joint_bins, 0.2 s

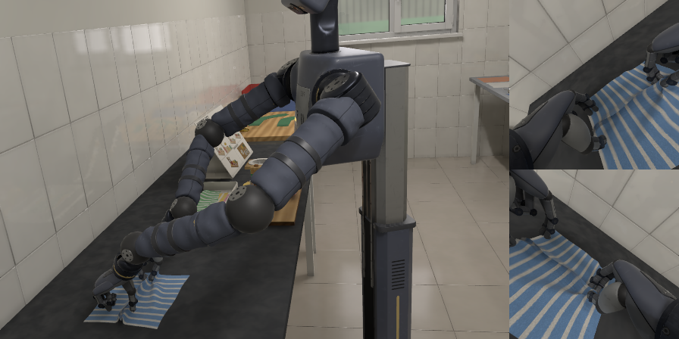R joints 62 18 -105 78 18 -58 109, 582 -39 17, 9 12 -99, 98 -20 7, 0, tips 16 42 122, 23 57 124, 5 56 124, -10 42 57, -22 41 52. L joints 58 27 -83 61 71 -31 10, 644 119 38, -6 -13 -99, -89 46 -1, 48, tips 15 -15 124, 24 -78 125, 6 -78 125, -10 -40 66, -22 -39 59. Torso joints 806. Base. Camera 438 1222 706, -14 -94 -31, -98 17 -8

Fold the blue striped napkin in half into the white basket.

128 129 128 129 128 127 128 0 128 128 128 128 127 128 128 128 128 128 128 128 128 128 128 128 128 128 128 128 128 128 128 128 128 128 128 128 128 128 128 128 128 128 128 128 128 128 128 128 128 128
